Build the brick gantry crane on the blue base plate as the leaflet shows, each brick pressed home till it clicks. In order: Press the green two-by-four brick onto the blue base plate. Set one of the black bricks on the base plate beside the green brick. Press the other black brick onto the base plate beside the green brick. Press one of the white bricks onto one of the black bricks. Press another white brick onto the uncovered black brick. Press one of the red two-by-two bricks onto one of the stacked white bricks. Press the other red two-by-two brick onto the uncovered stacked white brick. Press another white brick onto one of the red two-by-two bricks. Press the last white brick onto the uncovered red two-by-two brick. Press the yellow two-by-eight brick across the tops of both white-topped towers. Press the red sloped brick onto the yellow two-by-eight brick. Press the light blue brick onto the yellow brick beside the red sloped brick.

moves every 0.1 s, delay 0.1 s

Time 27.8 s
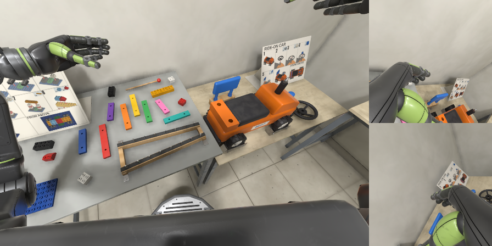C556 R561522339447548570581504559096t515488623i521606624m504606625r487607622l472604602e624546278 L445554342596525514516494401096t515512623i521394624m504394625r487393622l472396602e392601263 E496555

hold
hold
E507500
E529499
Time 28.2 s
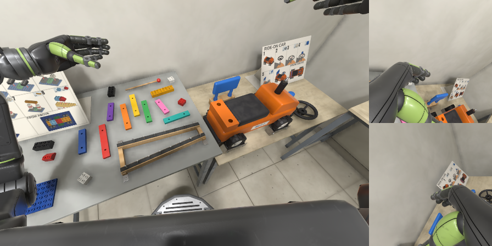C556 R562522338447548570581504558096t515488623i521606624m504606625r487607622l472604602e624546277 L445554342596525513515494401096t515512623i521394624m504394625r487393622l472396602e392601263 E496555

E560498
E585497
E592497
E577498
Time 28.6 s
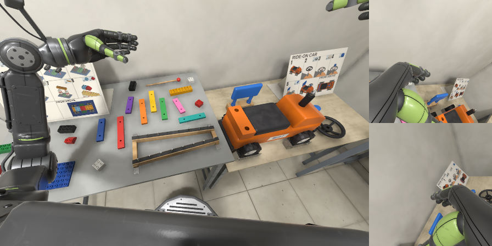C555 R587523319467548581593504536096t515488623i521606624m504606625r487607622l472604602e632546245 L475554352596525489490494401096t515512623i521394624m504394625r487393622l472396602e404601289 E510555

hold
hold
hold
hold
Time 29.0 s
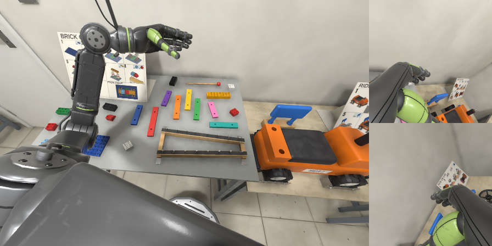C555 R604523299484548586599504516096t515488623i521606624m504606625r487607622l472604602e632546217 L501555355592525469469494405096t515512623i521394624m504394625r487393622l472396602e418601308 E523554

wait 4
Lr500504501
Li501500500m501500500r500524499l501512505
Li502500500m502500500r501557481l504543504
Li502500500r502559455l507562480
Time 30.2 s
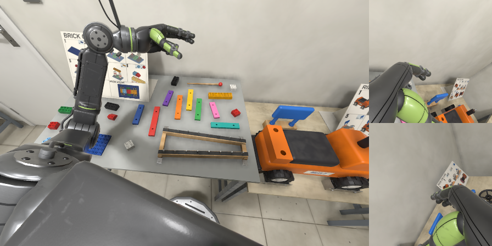C555 R604523299485548586599504515096t515488623i521606624m504606625r487607622l472604602e632546216 L502555355592525468469494405096t515512623i523394624m506394625r490460570l478462565e419601309 E523554

L496500499500500501500t500492501i500511501m500508500r500499496l501500497
L485504500501500504500t500488501i500515501m500512500
L471508501503499507500t500487501i501513500m500512500
L458512502504499510500t500488500i501511500m500512500
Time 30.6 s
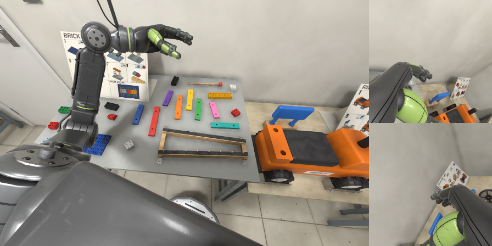C555 R604523299485548586599505515096t515488623i521606624m504606625r487607622l472604602e632546216 L497556355590529469469494405082t515503624i523408625m506403625r490460566l479461560e414600306 E523554

L449515503504499512500t500487500i500512500m500512500
L445517504504498513500t500488500i500512500m500512500
L444518504504498514500t500489500i500505500m500511500
L444518503505499515500t500497500i500504500m500505500
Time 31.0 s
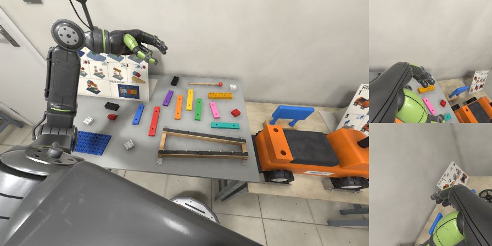C555 R604523299485548586599504515096t515488623i521606624m504606625r487607622l472604602e633546216 L472565358583549475474495404050t515486624i524422625m506420625r490460566l479461560e402596298 E523554

L444518503505499515500t500497500m500504500
L444519504504499515500t500501500i500501500m500501500
L444519504504499515500t500493499i500504499m500504499r500500499l500500499
L445519504504498514500t500499500i500501500m500501500r500501500
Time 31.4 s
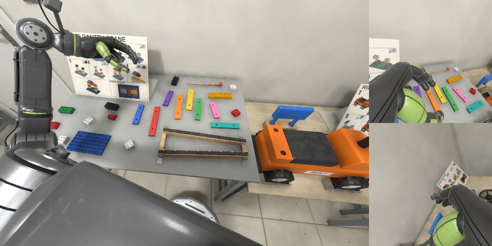C555 R604523299484548586599504515096t515488623i521606624m504606625r487607622l472604602e633546216 L446575360571568480476496403044t515483624i524424625m506424625r490460566l479461560e394593291 E523554

L445520504504498514500t500494500i500503500m500503500r500500499
L444521504504498515500t500501500i500498500m501499500r500500501
L444521505504498515500t500501500l500500501
L445521505503499515500i500498500
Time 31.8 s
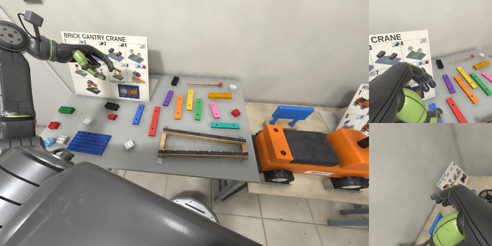C555 R604523299485548586599504515096t515488623i521606624m504606625r487607622l472604602e633546216 L421585362556582486480497402042t515481624i524425625m507425625r490460566l479461559e391592286 E523554

L445522504503499515500
L446523504504498515500
L446523505504498515500
L446523505503498515500
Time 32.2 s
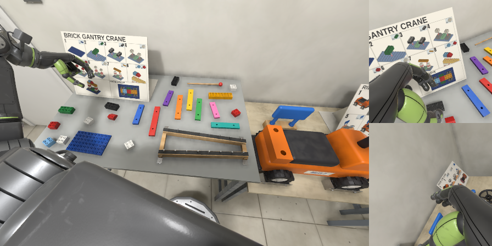C555 R604523299485548586599504515096t515488623i521606624m504606625r487607622l472604602e633546216 L399594364540591491482498402043t515482624i524424625m507424625r490460566l478461560e388589283 E523554

L447525504503498515500
L448527504503498515500
L448528504503498515500
L449530505503498514500
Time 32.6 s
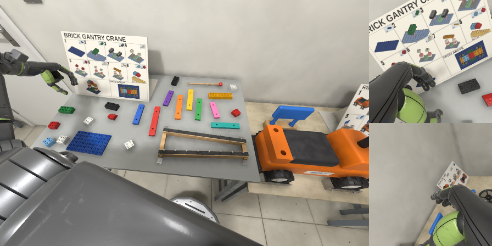C555 R604523299485548586599504515096t515488623i521606624m504606625r487607622l472604602e633546216 L375606366519598495485498401043t515482624i524424625m507424625r490460566l478461560e386587282 E523554

L453533504503498513500
L461537503503498511500
L472537502502498509500
L485530501
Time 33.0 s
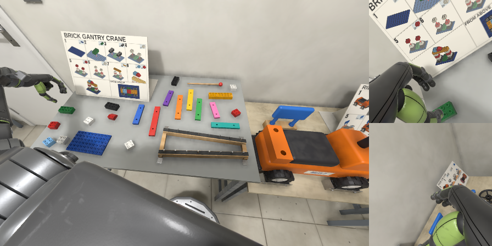C555 R604523299485548586599504515096t515488623i521606624m504606625r487607622l472604602e633546216 L356621367503600499487500401043t515482624i524424625m507424625r490460566l478461560e387588282 E523554

L496520501
L500510500
L501503500500500501500
hold
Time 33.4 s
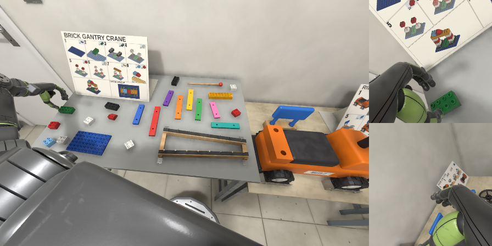C555 R604523299485548586599504515096t515488623i521606624m504606625r487607622l472604602e633546216 L353629368500600500487500401043t515482624i524424625m507424625r490460566l478461560e388589283 E523554

hold
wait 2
L501497499
hold
hold
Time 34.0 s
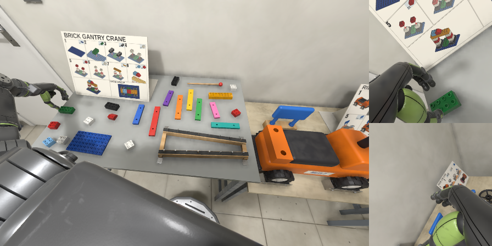C555 R604523299485548586599504515096t515488623i521606624m504606625r487607622l472604602e633546216 L353629368500600500487500401043t515482624i524424625m507424625r490460566l478461560e388589283 E523554

L500507497
L498514495499499500500
L498514496
L500509498t500495500i500505500m500504500
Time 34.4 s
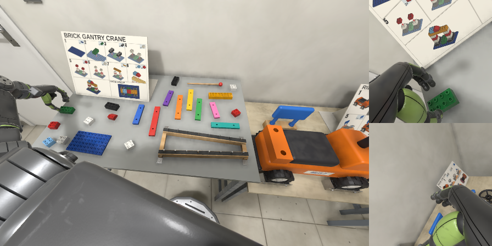C555 R604523299485548586599504515096t515488623i521606624m504606625r487607622l472604602e633546216 L352633367500600499488499401043t515482624i524424625m507424625r490460566l478461560e389591282 E523554

L501510499
L501511499t500495500i500504500m500504500
L501508500t500496500i500504500m500504500
L501503500t500496500i500504500m500504500
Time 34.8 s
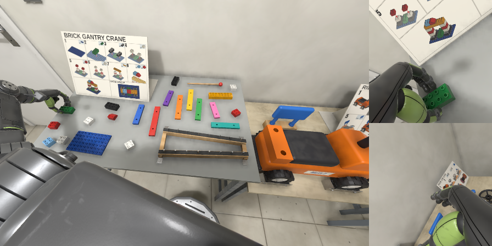C555 R604523299485548586599504515096t515488623i521606624m504606625r487607622l472604602e633546216 L352638366500600498488498401033t515477624i524429625m507428625r490460566l478461560e390592283 E523554

Li500504500m500504500
L500500499t500501500i500499500m500504500
Lt500494499i499502500m499502500r500500499l501500499
Lt501482495i499508498m499506497r500500497l501500498
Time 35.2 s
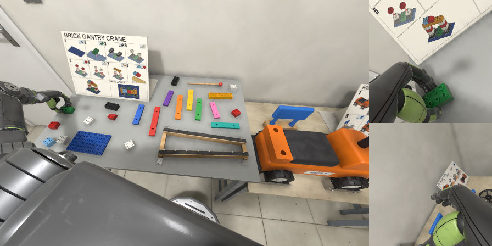C555 R604523299485548586599504515096t515488623i521606624m504606625r487607622l472604602e633546216 L352639367500600499488499401030t515476624i524431625m507432625r490460566l478461560e390592283 E523554

Lt503472490i498513496m499511495l501500497
Lt503471490i499514496m500513495r500500497
L501498500i499515496m500514495r500500497l501500497
L501494499r500500497
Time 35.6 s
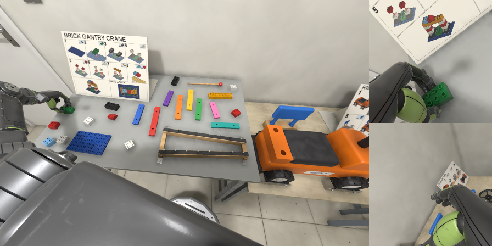C555 R604523299485548586599504515096t515488623i521606624m504606625r487607622l472604602e633546216 L352639366500600499488499401026t515473624i524432625m507432625r490460563l479461557e390592283 E523554

L502490498500499500500r500500497l501500498
L508484493500494500500r500500497l500500498e496504484
L516481486500487500500
L524484478500480500500r500499497l500499498
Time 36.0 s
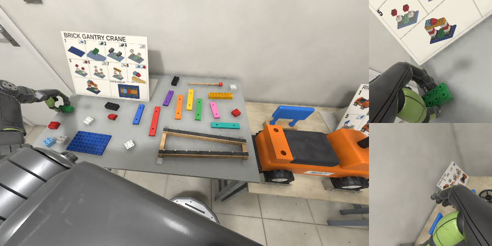C555 R604523299485549586599504515096t515488623i521606624m504606625r487607622l472604602e633546216 L354634364500600498495498400026t515473624i524433625m507432625r490460559l479461554e389595275 E523554

L529489472500475499500
L532492469500471499500
L535494466500467500500r499499499l500499499
L537495465500465500500
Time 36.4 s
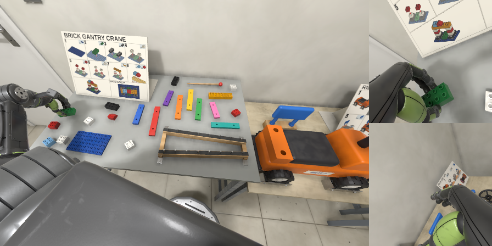C555 R604522299485548586599504515096t515488623i521606624m504606625r487607622l472604602e633546217 L366630352500600499535499406026t515473624i524433625m507432625r490459557l479460552e395606260 E523554

L539496464500464499500
L539498464499464499500m499513495r500499499l500499499
L538499464499463499500
L532501469499469499500
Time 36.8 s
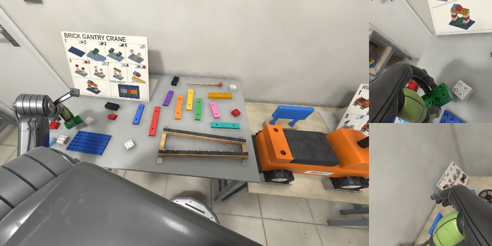C555 R604523299485548586599504515096t515488623i521606624m504606625r487607622l472604602e633546217 L383628336500600500579500438026t515473624i524433625m507432625r490458556l478459551e406616253 E523554

L523502478499478500500
L516503486499485500500
L514503488499487499500e517510506
L512503488499486499500e555527519
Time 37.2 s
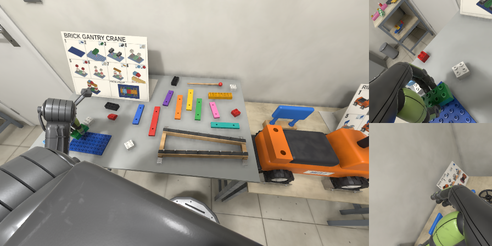C555 R604523299485548586599504515096t515488623i521606624m504606625r487607622l472604602e633546217 L393629326500600500595500469026t515473624i524433625m507432625r490458556l478458551e413621254 E523554

L512507488499488500500e564528519
L513512490498491500500e536513503
L507509495499495500500e508502495
L501504498
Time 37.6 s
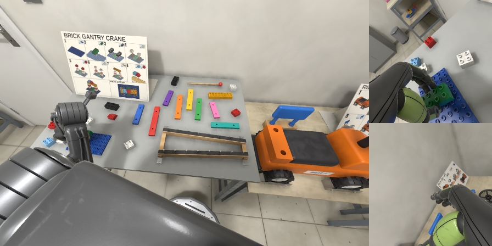C555 R604523299485548586599505515096t515488623i521606624m504606625r487607622l472604602e632546216 L397632322500600499598500483026t515473624i524433625m507432625r490458556l478458551e430628256 E523554

hold
hold
Lt504472490i497514496r500499500
hold
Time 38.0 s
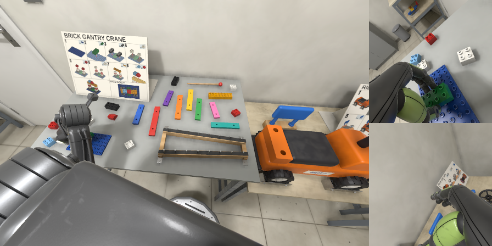C555 R604523299485548586599504515096t515488623i521606624m504606625r487607622l472604602e632546217 L397633322500600499599500483026t515473624i524433625m507432625r490458556l478458551e430628256 E523554

hold
L499500501
hold
hold
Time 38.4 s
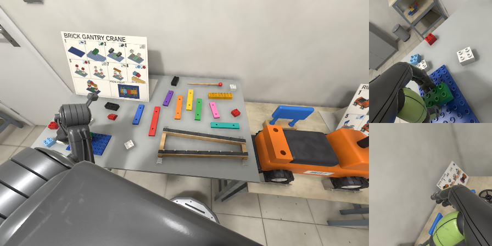C555 R604523299485548586599504515096t515488623i521606624m504606625r487607622l472604602e632546217 L397633322500600499598499483026t516473624i523432625m507432625r490457556l478458551e430628257 E523554

L501504499
L502507497499501500500
L501506498
L500504499
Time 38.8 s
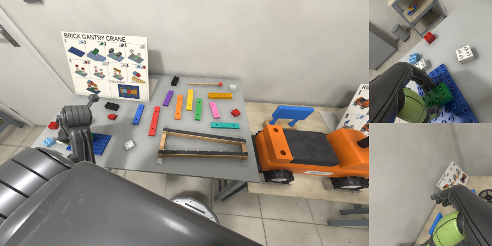C555 R604523299485548586599504515096t515488623i521606624m504606625r487607622l472604602e632546217 L398635321500600498598499482026t516473624i523432625m507432625r490457556l478458551e431629255 E523554

L500503500
L501501500
L500501501
hold
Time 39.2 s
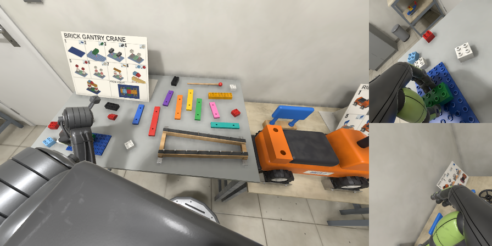C555 R604523299485548586599504515096t515488623i521606624m504606625r487607622l472604602e632546217 L398636322500600498598499482026t516473624i523432625m507432625r490457556l478458551e431629254 E523554

L498501501
L498501500
L499502499
hold
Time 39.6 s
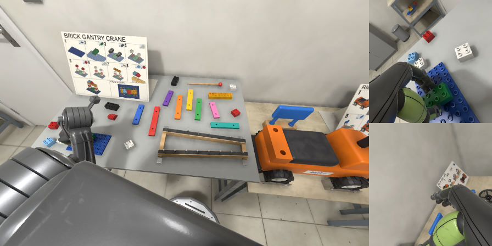C555 R604523299485548586599504515096t515488623i521606624m504606625r487607622l472604602e632546217 L397636322500600498598500482026t516473624i523432625m507432625r490457556l478458551e431629254 E523554

L500505499
L500509500
L500514500
L500518500
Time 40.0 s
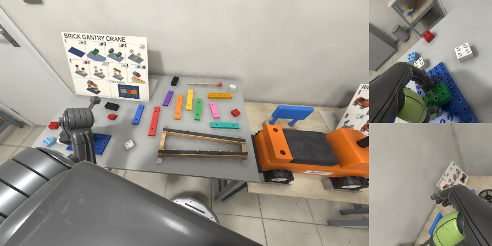C555 R604523299484548586599505515096t515488623i521606624m504606625r487607622l472604602e632546217 L397637322499600499598500482026t516473624i523432625m507433624r490457556l478458551e432629254 E523554

L500517500
L500514500
L500505500
L500497500
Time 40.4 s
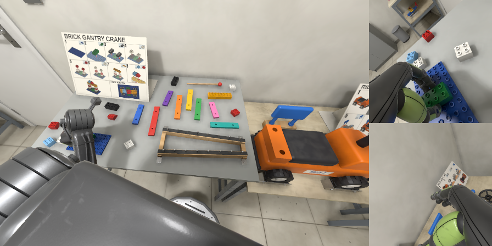C555 R604523299485548586599504515096t515488623i521606624m504606625r487607622l472604602e632546218 L397637322500600499598500482026t516473624i523432625m507433624r490457556l478458551e432629254 E523554

L500497500
L500497499
hold
hold
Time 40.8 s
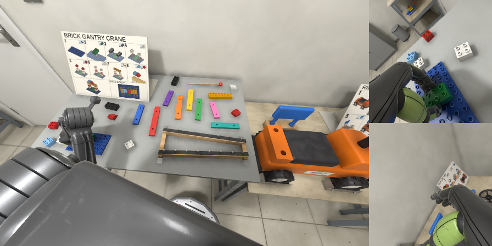C555 R604523299485548586599504515096t515488623i521606624m504606625r487607622l472604602e632546217 L398636321500600498598499482026t516473624i523432625m507433624r490457556l478458551e432629254 E523554

hold
hold
L499499501
L499499501
hold
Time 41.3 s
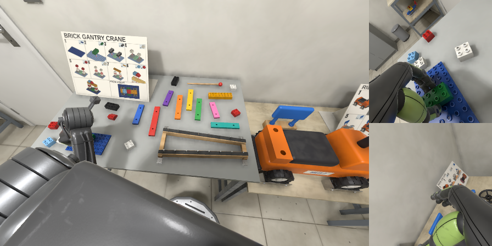C555 R604523299485548586599504515096t515488623i521606624m504606625r487607622l472604602e632546217 L398636321500600498598499482026t516473624i523432625m507433624r490457556l478458551e432629254 E523554

hold
L499501500t501485496i500507498m499507498
L499502500t501500500i500501500m500501500
Lt500502500i500498500m500498500
Lt500504500i499496500m500496500
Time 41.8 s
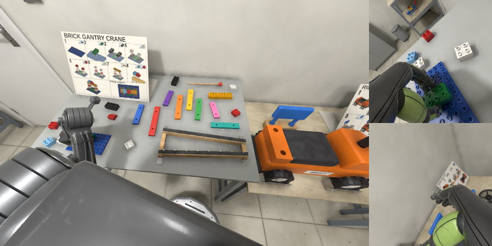C555 R604523299485548586599504515096t515488623i521606624m504606625r487607622l472604602e632546217 L397637322500600498598499482028t516475624i523432625m507432625r490457556l478458551e432629254 E523554

Lt500506500i500493500m500493500r500501502l500501501
Lt499506500i500495500r500501504l501503503
Lt499503500m500497500l501502505
Lr500501506
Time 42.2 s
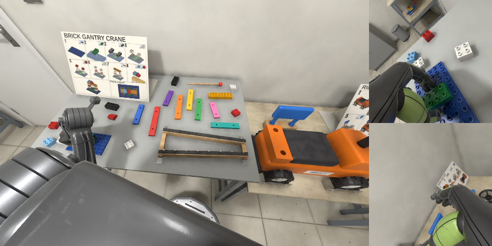C555 R604523299485548586599504515096t515488623i521606624m504606625r487607622l472604602e632546217 L397637321500600498598499482041t515481624i523425625m507425625r490458560l479461554e432629254 E523554

Li501500500l500500502
L500500500r500501505l500500502
Lr500500502
Lr500500502l500500502
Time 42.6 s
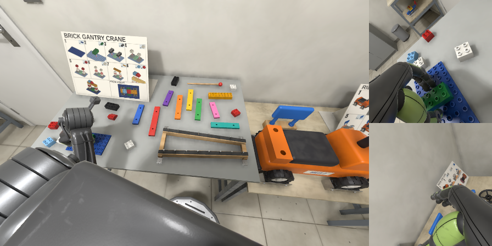C555 R604523299485548586599504515096t515488623i521606624m504606625r487607622l472604602e632546217 L397637321500600498598499482041t515481624i524425625m507425625r490460565l479461557e432629254 E523554

Lm500500501
Ll500500502
L500496500
L500489500e493498505
L501483505t500512500i500488500m500488500e492498515
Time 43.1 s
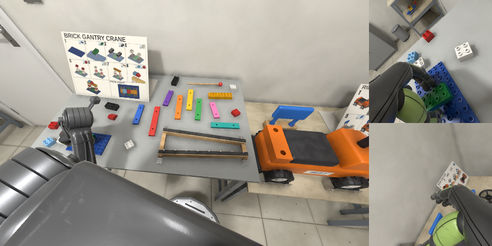C555 R604523299485548586599504515096t515488623i521606624m504606625r487607622l472604602e632546217 L397635321500600498598499482041t515481624i524425625m507425626r490459566l478461559e431629255 E523554

L503482516500501500500t500517500i500483500m500483500e508501532
L505485529500502500500e520502544
L508491540500502500500e523498548
L509496547499503500500e518494545
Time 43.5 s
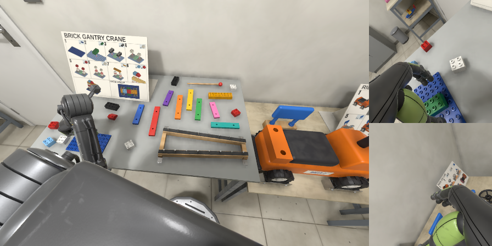C555 R604523299485548586599504515096t515488623i521606624m504606625r487607622l472604602e632546217 L400628336501600498598499479074t515498624i524408625m507408626r490459566l478461559e437629272 E523554

L509498548500503500500e520491543
L509499548501503500500e517490539
L510501547500503500500e517488535
L509502547500503500500e518486534
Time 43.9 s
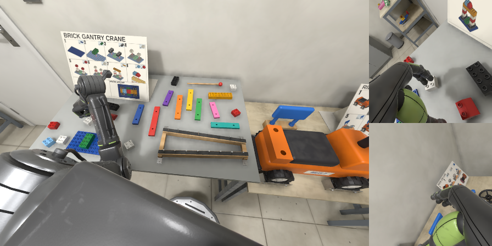C555 R604523299485548586599504515096t515488623i521606624m504606625r487607622l472604602e632546216 L405629357501600497597499474075t515498624i524408625m507408626r490459566l478461559e444624289 E523554

L509504546501503500500
L507507538501502500500
L505510526501502500500
L502509513
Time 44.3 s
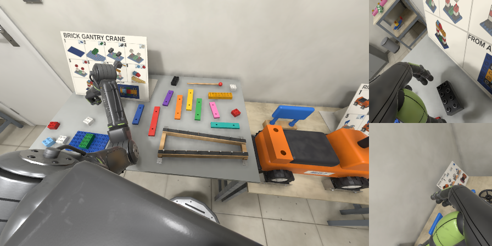C555 R604523299485549586599505515096t515488623i521606624m504606625r487607622l472604602e632546216 L408632371500600497596499471075t515498624i524408625m507408626r490459566l478461559e448618299 E523554

L500504504
hold
hold
hold
L500500499
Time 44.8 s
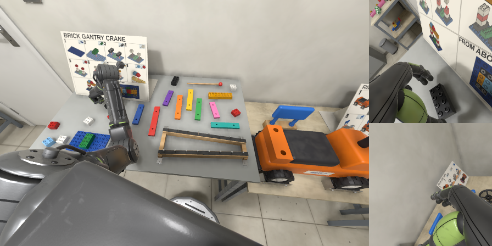C555 R604522299485548586599504515096t515488623i521606624m504606625r487607622l472604602e632546216 L408633372500600497596499471075t515498624i524408625m507408626r490459566l478461559e448618300 E523554

hold
L500499498
hold
hold
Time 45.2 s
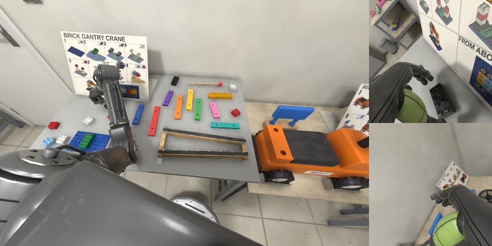C555 R604523299485548586599504515096t515488623i521606624m504606625r487607622l472604602e632546216 L408633372500600498596499471075t515498624i524408625m507408626r490459566l478461559e449619299 E523554

hold
L500502500
L501506500501500500500t500494500i500505500m500505500
L500510500
L500511500t500494500i500505500m500505500
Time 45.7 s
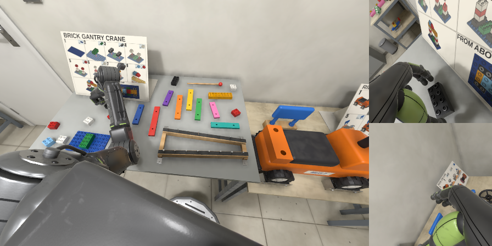C555 R604523299485548586599504515096t515488623i521606624m504606625r487607622l472604602e632546216 L408636372500600498596499471067t515494624i524412625m507412626r490459566l478461559e449619298 E523554

L500508500t500495500i500505500m500505500
L499505499t500495500i500505500m500505500
Lt499500500i499500500m500505500
Lt500493500i499502500m500503499
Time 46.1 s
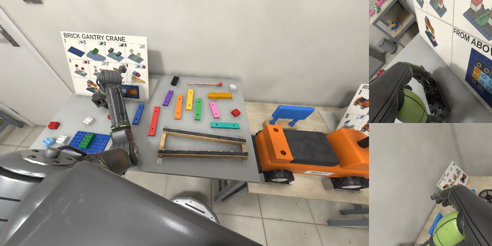C555 R604523299485548586599504515096t515488623i521606624m504606625r487607622l472604602e632546216 L408638372500600498596499471061t515492624i523415625m507416626r490459566l478461559e449620297 E523554

Lt501481498i499508499m499507498r500500497l501500498
Lt502469495i499514499m499512497
Lt502468494i499515498m499514497r500500497l501499497
Lt502468494i499517498m500516497r500500497
Lr500500497l501500498
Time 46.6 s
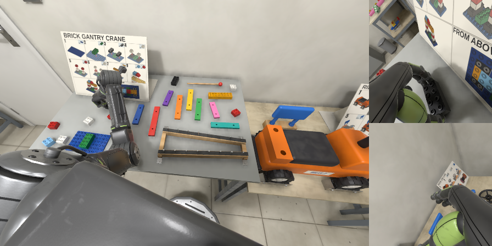C555 R604523299485548586599504515096t515488623i521606624m504606625r487607622l472604602e632546216 L408638372500600498596499471058t515489624i523416625m506416625r490459563l479460557e449620297 E523554

Lr500500497l500500498e517497504
Lr500500497l500500498e534493509
L500500499e540489512
L499500499500499501500t502468494r500499497l500499498e539486513
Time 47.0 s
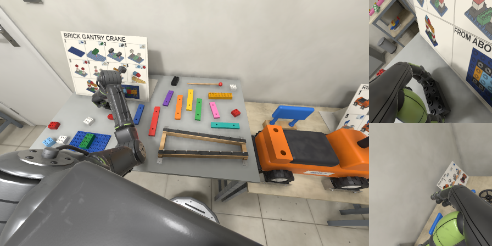C555 R604523299485548586599504515096t515488623i521606624m504606625r487607622l472604602e632546216 L408639372501600498596499471058t515489624i523417625m507417625r490460559l479460554e461617301 E523554

Le538483514
L499500498e535480514
Lr499499499l500499499e533476514
L499501499e530473515
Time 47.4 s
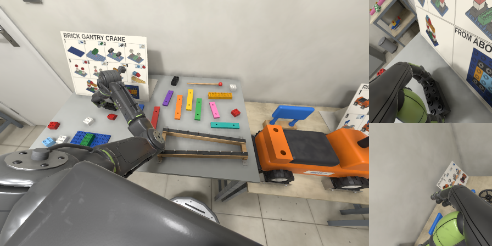C555 R604523299485548586599504515096t515488623i521606624m504606625r487607622l472604602e632546216 L408638372501600499596499471058t515489624i523417625m507417625r490458557l478459552e476608307 E523554

L499501499e526471515
L499501498r500499499l500500499e523469515
L499502498499499500500e519470514
Le510482509
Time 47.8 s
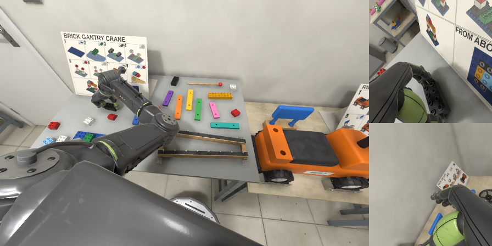C555 R604523299485548586599504515096t515488623i521606624m504606625r487607622l472604602e632546216 L408638373501600499596499471058t515489624i523417625m507417625r490458556l478458551e486595314 E523554

hold
hold
L498499499500500501500
L498494498500501501500e498506497
